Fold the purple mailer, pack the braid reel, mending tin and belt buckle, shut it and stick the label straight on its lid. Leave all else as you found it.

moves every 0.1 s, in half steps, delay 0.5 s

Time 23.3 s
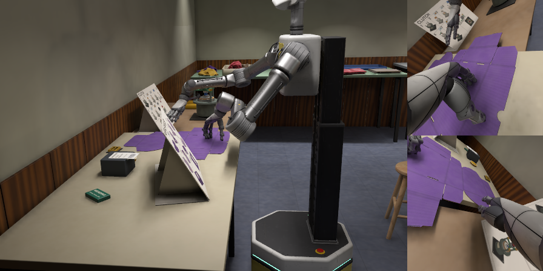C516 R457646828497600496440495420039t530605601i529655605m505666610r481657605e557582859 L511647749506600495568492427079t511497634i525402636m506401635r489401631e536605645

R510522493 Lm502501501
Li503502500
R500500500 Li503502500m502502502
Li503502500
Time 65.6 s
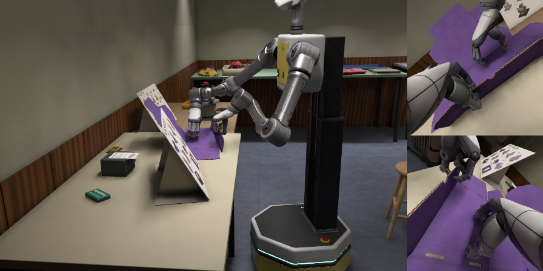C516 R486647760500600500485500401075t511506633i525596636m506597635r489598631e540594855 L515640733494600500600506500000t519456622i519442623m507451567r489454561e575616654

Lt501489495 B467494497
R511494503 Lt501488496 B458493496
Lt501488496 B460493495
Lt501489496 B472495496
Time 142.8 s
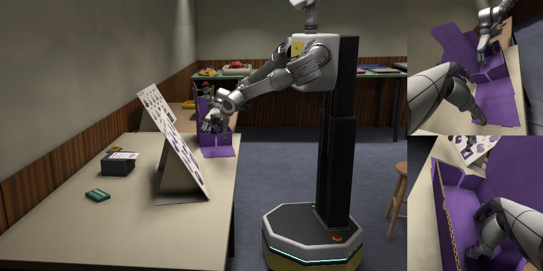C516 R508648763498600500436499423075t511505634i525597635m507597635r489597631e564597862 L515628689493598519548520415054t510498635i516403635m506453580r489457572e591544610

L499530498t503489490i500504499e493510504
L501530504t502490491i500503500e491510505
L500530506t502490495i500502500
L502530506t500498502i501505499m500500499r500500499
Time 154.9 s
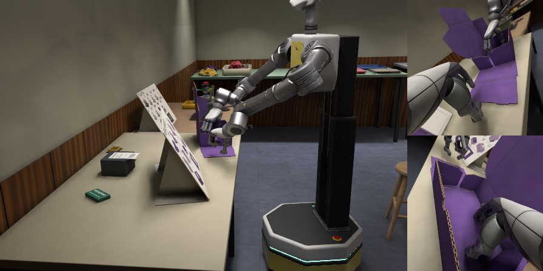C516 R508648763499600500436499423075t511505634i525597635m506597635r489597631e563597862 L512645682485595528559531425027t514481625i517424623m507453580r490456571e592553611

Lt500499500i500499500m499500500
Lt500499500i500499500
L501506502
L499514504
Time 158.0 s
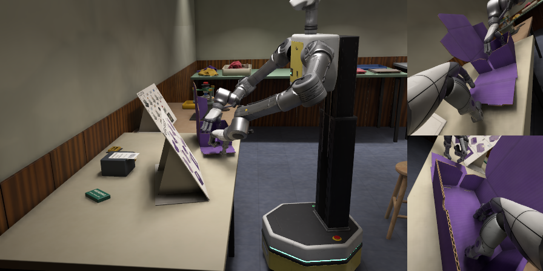C516 R508648763499600500436499423075t511505634i525597635m506597635r489597631e563597862 L512644686478591536556542428022t515477623i517424623m506453580r490456571e599565611

L497460520e482458495
L497458526e472452498
Rt501508501 L496454535498500499500e458428500
L495452541497500497500e438402508
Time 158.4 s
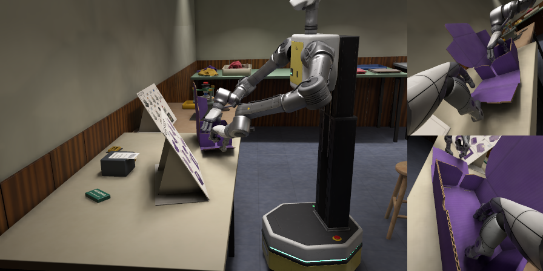C516 R508648763499600500436499423076t511505634i525597635m506597635r489597631e563597862 L512638688475588540554547430021t515476621i517423623m506453580r490456571e602564610

L495456545494500495500
L494464543492500494500
L493468542491500492500
L493470546488500489500
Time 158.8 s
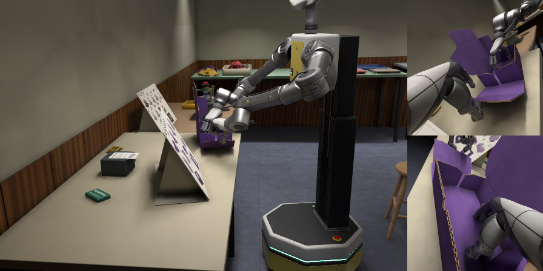C516 R508648763498600500436499423076t511505634i525597635m506597635r489597631e563597862 L511629692475588540554547430021t515475622i517423623m506453580r490456571e596553610

L492472552483500486500t500498501
Rm501507502 L492474557479500485500
L491478555479500485500t500499501
Rm501507503 L494486535485500490500
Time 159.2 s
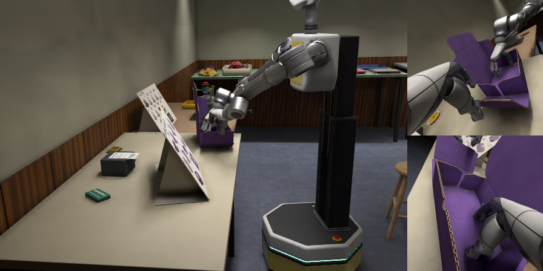C516 R508648763499600500436499423075t511505634i525597635m506597635r489597631e563597862 L510621701478591536556542429020t516475622i517423623m506453580r490456571e581531615

L496494516
Lt500500499
Rt501507500m500507502
hold
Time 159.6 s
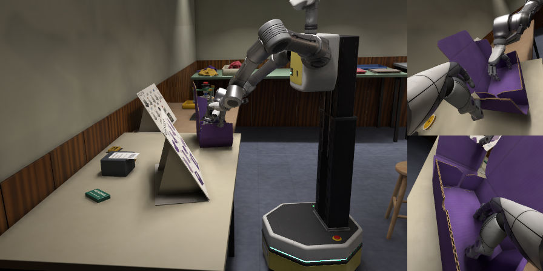C516 R508648763499600500436499423075t511505634i525597635m507597635r489597631e563597861 L509616712488596525559527424020t516474623i517423623m506453580r490456571e562509633

hold
L502512479t500500501
L503524455e519522472
L505536438e527536459
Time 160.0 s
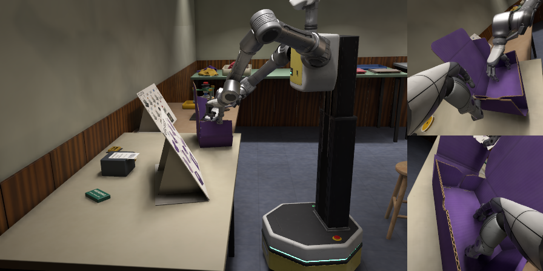C516 R508648763498600500436499423075t511505634i525597635m507597636r489597631e564597862 L509616713489597523560525424020t516474622i517423623m506453580r490456571e559504638

L507540438e535544450
Rm500506501 L506544442t500500499e539556447
Rt501507500 L504548449e535562454
L502550458e530564462
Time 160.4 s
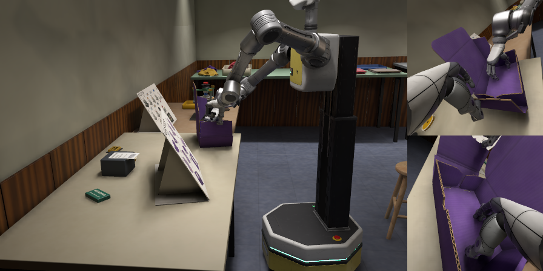C516 R508648763498600500436498423075t511506634i525597635m507597636r489597631e564597862 L510619707489597523560525424021t515475623i517423623m506453580r490456571e561506635

L503550462e530562466
Rt501507501 L503544462e534560467
L505534455e546560464
Rm500506502e503506497 L509518445e569562452
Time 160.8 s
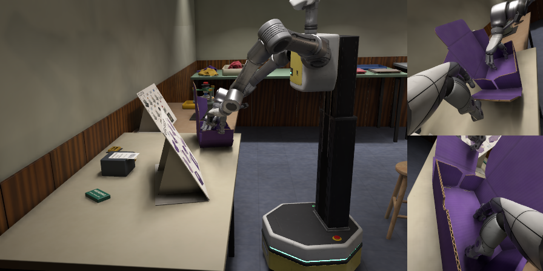C516 R508648763498600500436499423075t511505634i525597635m507597635r489597631e564597862 L511627697489597523560525424021t515475622i517423623m506453580r490456571e568517626

L514504435501502502500e589562447
Re506510498 L523496437502512506500e600574450
L530496439502520508500e593572462
L535496442505524509500
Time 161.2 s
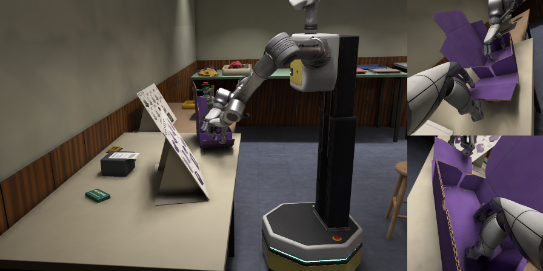C516 R508648763499600500436499423075t511505634i525597635m507597635r489597631e563597862 L512636687489597522560524424021t515475622i517423623m506453580r490456571e575529619

L534496444505524509500
L528496454504520507500
L514496475
L503498495502504499500
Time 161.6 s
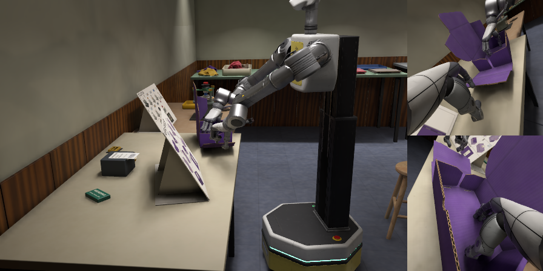C516 R508648763499600500436499423075t511505634i525597635m506597635r489597631e563597862 L517636674488596524551527419021t515475622i517423623m506453580r490456571e594542609

hold
hold
hold
hold
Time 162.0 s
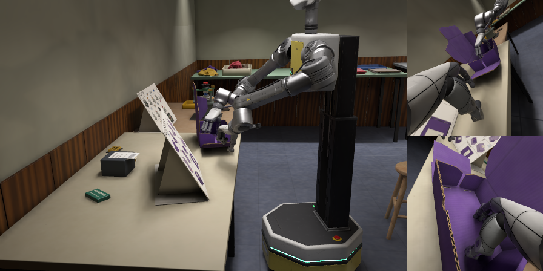C516 R508648763498600500436499423075t511505634i525597635m506597635r489597631e563597862 L522635666486595528541531414021t515475622i517423623m506453580r490456571e604547606

hold
L499500502
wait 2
Li500499501
Lt499504505i500493507m500500508r500501503
Lt496515511i502480512m499494528r499501520
Lt494528512i504473511m499467549r498478551
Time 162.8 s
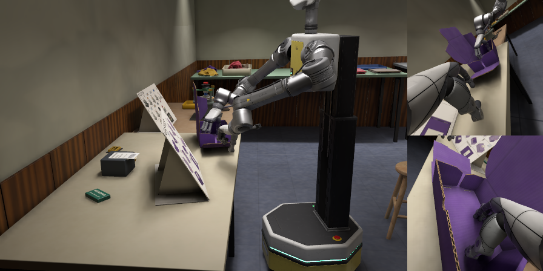C516 R508648763499600500436499423075t511505634i525597635m506597635r489597631e563597862 L521635666487595528541531414021t515475622i517423624m506453580r490456571e604547606

Lt495528506i507474504m499444545r496442556
Lt497519500i506487500m498446526r499436539
Lt499510498i504493499m503464507r501451511
Lm502483500r502479499
Lr501491498
L499504502502500501500t501495500i500502500m501504499r501500499
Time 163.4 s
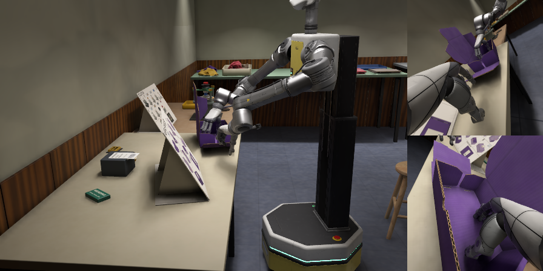C516 R508648763499600500436499423075t511505634i525597635m506597635r489597631e563597862 L521635666487595528541531414074t510500635i521394636m504425629r487438621e604547606

L496512507510504505500t501492501i500505500m500510500r500506499
L493522510519506507500t502489501i500508500m500512500r500510500
L491526511522508510500t502490500i500505498m500511500r500510500e512586513
L491526513519506509500t502489500i500503498m500511500r500510500e513588517
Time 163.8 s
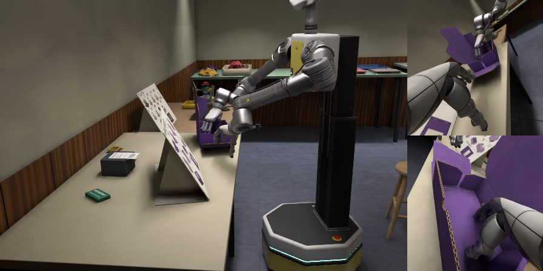C516 R508648763499600500436499423075t511505634i525597635m506597635r489597631e563597862 L521635666487595528541531414104t509510633i525390635m506388635r488388632e604547606

Rm500506502 L494524516512504505500t502490500i500504499m500511500r500511500e509566516
L495522518507502502500t502490500i500507500m500511500r500511500
L496520522t502490500i500510500m500511500r500511500
L497516520t502490500i500510500m500505500r500510500
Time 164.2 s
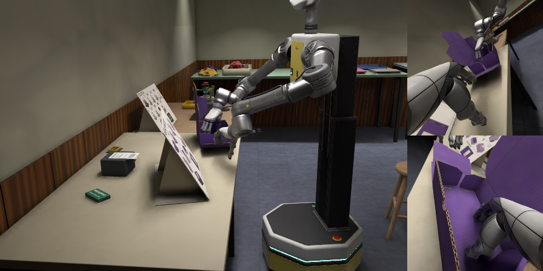C516 R508648763499600500436499423075t511505634i525597635m506597635r489597631e563597862 L520638668483591538535542416083t510499634i524399637m507400635r488398631e605558608

L498508513t500497500i500511500m500505500r500505500
Rm500506502 Lt500498500i500505500r500504500
Lt500498500i500505500
Rm500506502 Lt500498500i500501500
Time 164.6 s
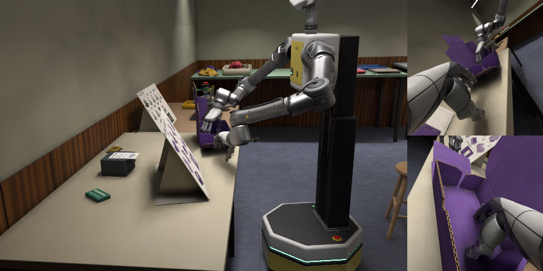C516 R508648763499600500436499423075t511505634i525597635m506597635r489597631e563597862 L519643671482588545533548419060t513486634i524406635m507414635r489411631e606568611

Rm500506503 Lt501489498i500507499m500503499
Lt500499500i500502500m500499500
Lm500499500
hold
hold
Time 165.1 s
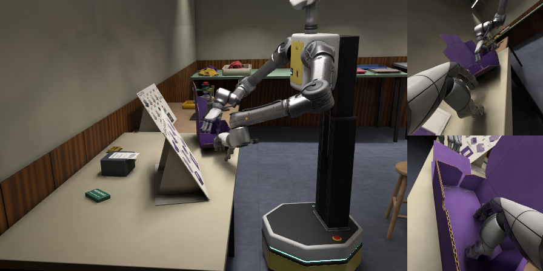C516 R508648763499600500436499423075t511505634i525597635m506597635r489597631e563597862 L519644673482588545533548419047t513481634i524416636m506419635r489418631e605569611

L497498520t499503500i500497500m500497500r500497500
L497494538t499506500i500494500m500494500r500494500
Rm501507501 L496488549504502501500t499506500
L495480547509504503500
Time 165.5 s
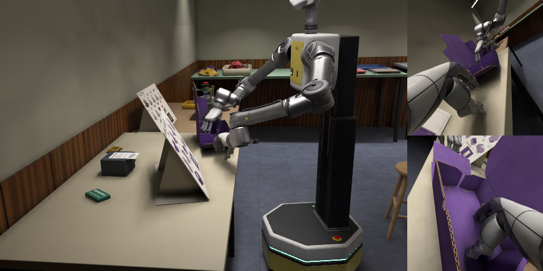C516 R508648763498600500436498423075t511505634i525597635m506596636r489597631e564597862 L519644673482588545533548419043t514478634i524419635m507419635r489418631e605569611

L496466549519504507500m500498500e507534510
L495456554526502509500e522554517
L494458558528502510500e522568525
Rm500507502 L494468564526504511500e514574533
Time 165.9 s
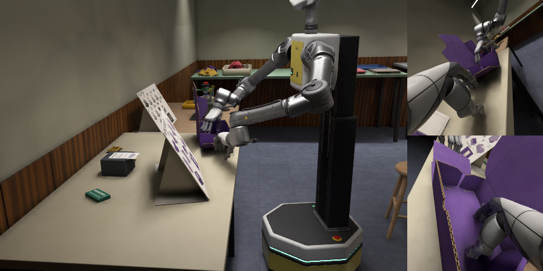C516 R508648763498600500436498423075t511505634i525597635m506596636r489597631e564597862 L518643678482588545533548419052t513483634i524415635m506415635r489414631e604570612

L491476569524504510500e506576540
L492482571521504506500m500499501
Rt501507500 L490488574516506506500
L489492576511508503500
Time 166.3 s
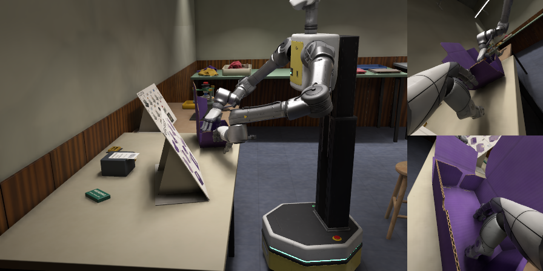C516 R508648763498600500436499423075t511505634i525597635m507597635r489597631e563597862 L517636688479580557528560425057t513486634i524413635m506413635r489412631e607579615

L487498577498516501500
L486500573486522496500i501499500m500501499e424480518
L485498563476524495500
L488496551469520494500
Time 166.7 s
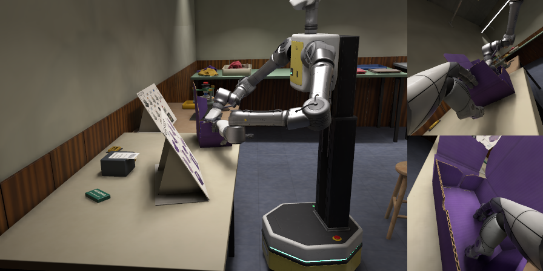C516 R508648763498600500436499423075t511505634i525597635m507597635r489597631e563597862 L516630704477568570521574436057t513486634i524413635m506412636r489412631e606591622

L492496544465516496500i501495501
Rt501508501 L492500538465512496500i500496500
L495508524465508496500i500497500
L496518516470504496500i500499500m500499501
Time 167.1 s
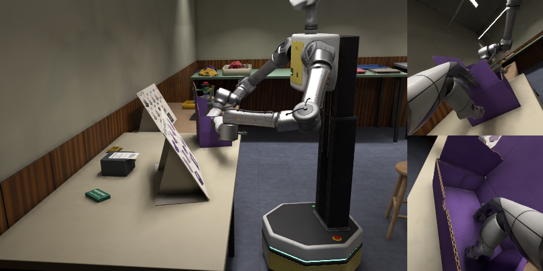C516 R508648763498600500436499423076t511505634i525597635m507597635r489597631e564597862 L514630717486571569515571431055t513486634i524416635m506412635r489412631e593590627

L500528506483500499500i500501500e476478505
L501532502
Rm500506502 L499530498489500499500
L499524496479500498500
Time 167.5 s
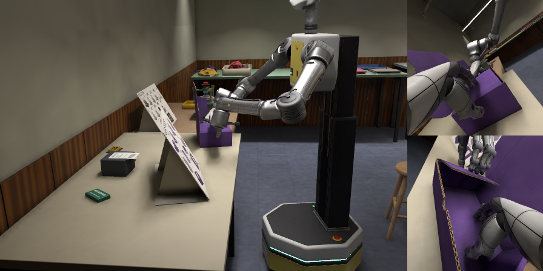C516 R508648763498600500436499423075t511505634i525597635m507597635r489597631e563597862 L512631725496587550508550414057t513486634i525412635m506413634r489412631e580579627

L498512499481500499500
L499504498
hold
Li499501500m500502500
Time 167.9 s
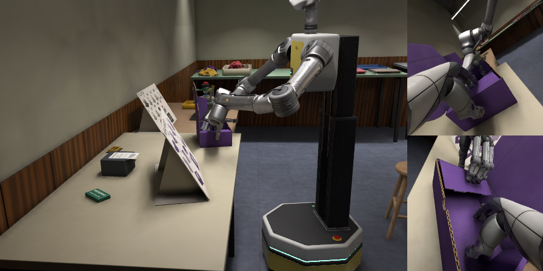C516 R508648763499600500436499423075t511505634i525597635m507597635r489597631e563597862 L512636726496590543508543410057t513486634i525412635m506412635r489412631e577576628

L498502501t500498500i500501500m500501500r500502500
Rt501506500 L493506506489500499500t501495500r500505500
L488508510480500497500i500501500
L486510515475500499500t501496500i499500500r500505500
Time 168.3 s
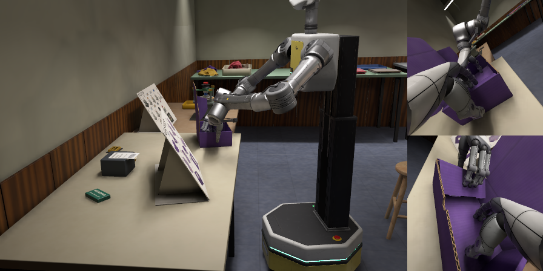C516 R508648763499600500436499423075t511506634i525597635m507597635r489597631e563597862 L512638725497594534508534406058t513486634i525412635m506411635r489412631e574573629

L486512515472498498500t501496500i499500500r500499500
Rm500505501 L491514511472498498500
L493516506474500497500t501497500
L497520503475500499500t500496499i500503500m500502499r500501500
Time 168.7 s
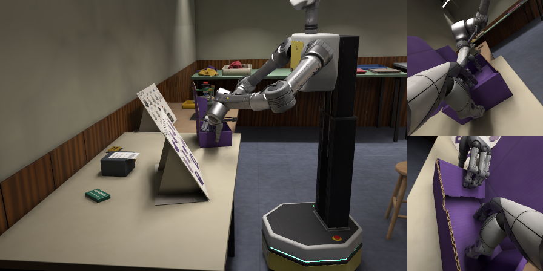C516 R508648763498600500436499423075t511505634i525597635m507597635r489597631e564597862 L511639726498596526508526404054t513482634i525412635m506412635r489416631e571571630

Rm500505502 L499522502474500497500t500495499i500504500m500503499e470488526
L500524500474500497500t500495499i500505500m500503500r500502500
L498520501477500499500t500496500r500502500
L499514502485500500500t499496500i500504500m500502500
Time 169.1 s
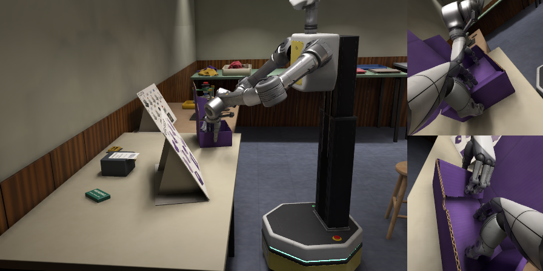C516 R508648763499600500436499423075t511505634i525597635m507597635r489597631e563597862 L509642727499599510509510401051t514479634i524412635m506412635r489415631e564566635

L500506500494500500500t499495500i500504500m500503500
Rm500504502 Lt500492499i500505500m500503500r500502500
Lt500491499i500505500m500504500
Rt501507501 Lt500490498i500506499m500504499
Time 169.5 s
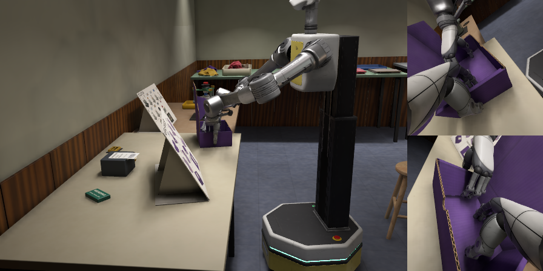C516 R508648763499600500436499423075t511505634i525597635m507597635r489597631e563597862 L509646726501600493509493401044t514475633i524415635m506414635r489417631e558565640

L500500500t500489498i500507499m500504500r500502500
L500498500t500487497i500507499m500504500
L499498498t500486497i500507499r500502500
L499496498t500485496i500507499m500504499r500503499
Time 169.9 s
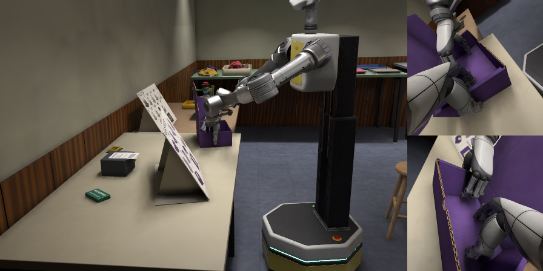C516 R508648763498600500436499423076t511505634i525597635m506597635r489597631e563597862 L509647726501599490509490401039t515473634i524418636m506418635r489419631e558564640

L499496498t500484496i499507499m500504499
L499494498t499484496i499507499m500505499r500503500
L499494498t499484495i499508498
L501494496t499483495i499510498m500505499
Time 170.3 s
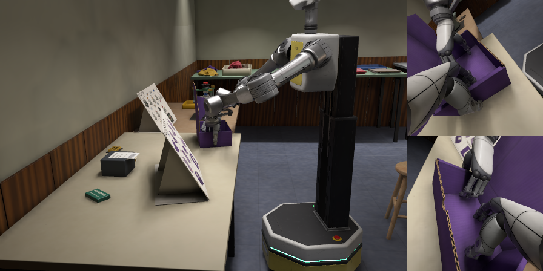C516 R508648763499600500436499423075t511505634i525597635m506597635r489597631e563597862 L509647725501599490509490401031t515470633i525423635m506422635r489421631e558564640

L501494496t499482494i499511497m500506498r500503500
L500494494t499482494i499512497m500507498
L499496496502500499500t499481494i499513497m500508498r500503499
L499496496504500501500t498481493i499514497r500504499
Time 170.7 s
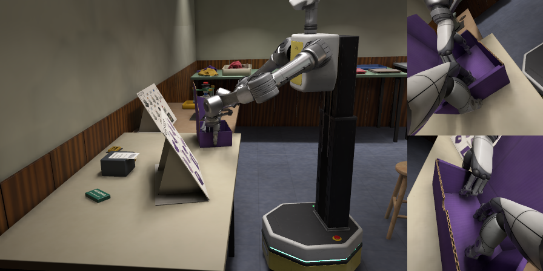C516 R508648763499600500436499423075t511505634i525597635m506597635r489597631e563597862 L509646724501600490509490401027t516467633i524424635m506423635r489424631e558564639

L500496494509500502500t498480493i499515497m500509498
Rm500504502 L500496494511500501500t498479492i499515496
L499498496513500500500t498478491i499516495m499509497r500503499
L499498498513500502500t498478491i499515495m499509497r500503499
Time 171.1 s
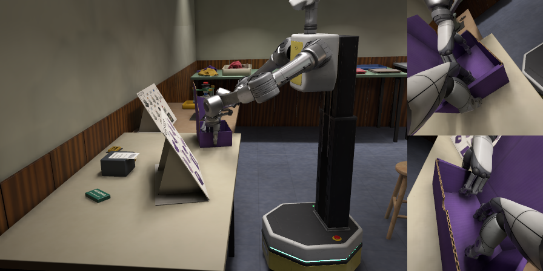C516 R508648763499600500436499423075t511505634i525597635m507597635r489597631e563597862 L509646724501600491509491401023t516464633i524425635m507424635r489425631e559564639

L499498498513500502500t498477491i499515496
L500498500513498500500t498477491r500502500
L500498500511498501500t497476490i498514496m500507498
Rm500505502 Lt497475489i498514495m500507498r500501500
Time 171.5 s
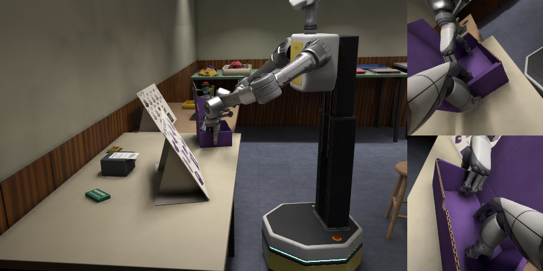C516 R508648763499600500436499423075t511505634i525597635m506597635r489597631e563597862 L509646723500600498509498400017t517461632i525428635m507428634r489428631e561565636

Lt497475489i498514495m500507498r500502500
Rt501507500 L500498506t497475489
Rm500505503 Lt496475489r500502500
Lt496475489m500505498r500502500
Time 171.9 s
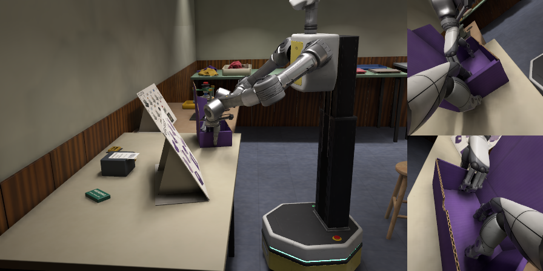C516 R508648763499600500436499423075t511505634i525597635m506597635r489597631e563597862 L509646722499600506510507401011t517459632i525432634m506431634r489430630e564566634

Lt496475489
L500498508498502499500t496475489i499510497m500504499r500502500
L501498510491502498500t495475489m500504499r500502500
Rm501506502 L501500512487500498500t495475488
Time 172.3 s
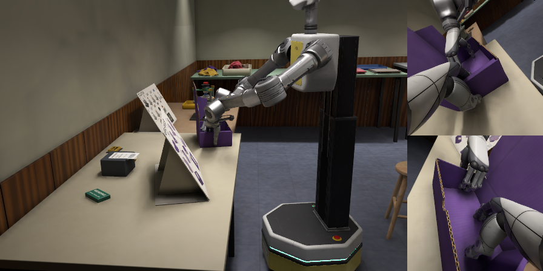C516 R508648763498600500436499423076t511504634i525597635m506596635r489597631e563597862 L509646722499600507510507401005t517457632i524436633m506435633r489432630e565567634

Rt501508501 L500500513485500498500t495475488r500502500
L500502513485500498500t495474488e473486522
L502502514483500499500t494474488r500502500e475486522
Rm501506501 L501502512485500498500t494474487
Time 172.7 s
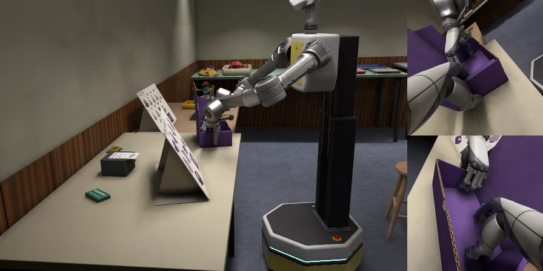C516 R508648763498600499436498423076t511504634i525597635m506596636r489597631e564597862 L509646722499600503509503400004t517457632i525437634m506436633r489435630e564566634

Rt501508500 Lt494473487r500502500
Rm500507501 Lt493474488i499508497
Lt493473488r500502500
Lt493473487r500502499
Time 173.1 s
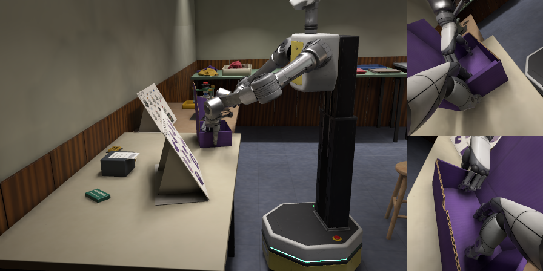C516 R508648763498600500436499423075t511505634i525597635m506596636r489597631e564597862 L509646722500600494509494401004t517458633i525438633m506437633r489436630e560563637

Lt496484493i499505498m500502499
Lt499497499i500501500m500501500r500500499
Lt500501500i500499500m500499500r500499500
Lr500498501
Rm500505502 Lt500499499i500498500m500498500r500498501
Li500498500m500498500r500498500
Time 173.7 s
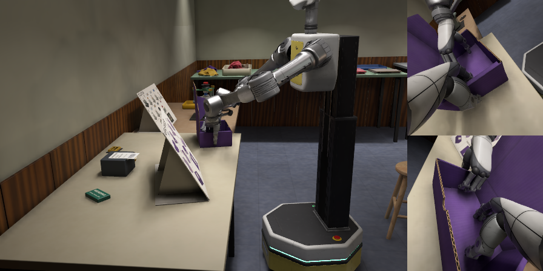C516 R508648763498600500436499423075t511505634i525597635m506597635r489597631e564597862 L509646723501600490509490401005t517459633i525438633m506437633r489437630e559563639

Rt501507501 Lt500500499i500495500m500495500r500495500
Lt499505500i500494501m500494501r500493500
Lt499507501i500494502m500495502r500494501
Lt499507501m500497502
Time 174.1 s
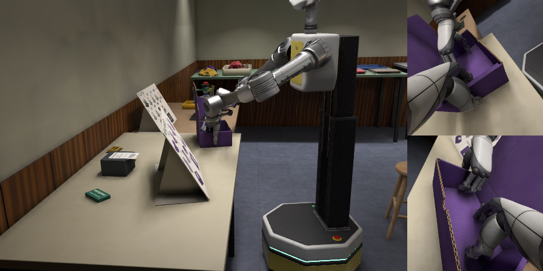C516 R508648763499600500436499423075t511506634i525597635m507598635r489597631e563597862 L509646723501600490509490401011t516463633i525437633m506436633r489436631e558563639

Lt499504501i500498501
Lt500501500r500499500
L502494499i500499500m500499500
Rm500504502 L508480500502498499500t500499500
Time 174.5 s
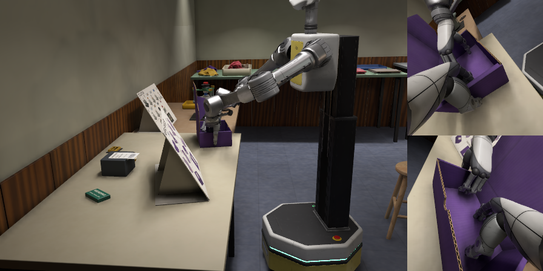C516 R508648763499600500436499423075t511505634i525597635m507597635r489597631e563597862 L509646724501600490509490401021t516467633i525431634m506430634r489430631e558563639

L513468500504496501500
Rt501507500 L515462502504494501500
L516458499504494501500
L517448501502494499500
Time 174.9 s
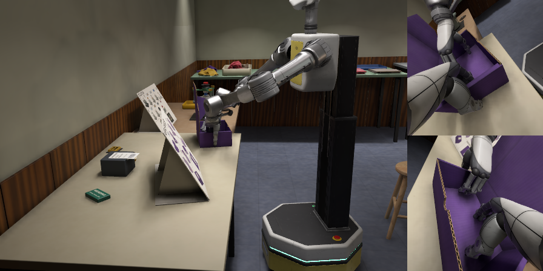C516 R508648763499600500436499423075t511505634i525597635m507597635r489597631e563597862 L509646724501600490509490401026t515471634i525429635m507429635r489428631e558563639

L516442499502494499500
Rt501507501m500504503 L516440499499494498500
L515450494499494498500
L509468483
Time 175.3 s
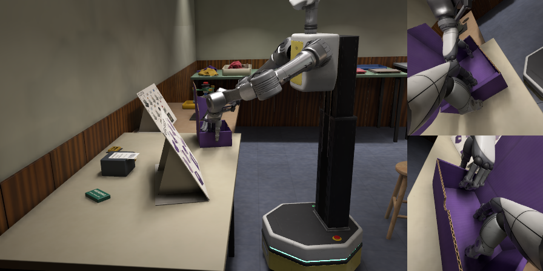C516 R508648763499600500436499423075t511505634i525597635m506597635r489597631e563597862 L512638724500600493513493401026t515470634i525428635m507428635r489428631e561560635

L505490476
L501510481
L500520494
Rm500505501 L500522500
